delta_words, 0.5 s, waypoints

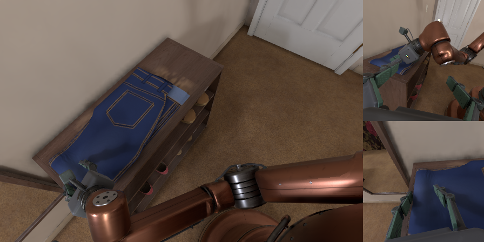R -320 582 108, -66 63 40, 43 -11 90, 70. L -207 499 -81, 35 27 90, 91 11 -39, 138. Camera 1232, 0 89 46, 100 0 0

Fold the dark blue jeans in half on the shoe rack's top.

R right 8 up 2 away 18 cw 1 tipleft 1 close 22 L away 1 tipaway 0
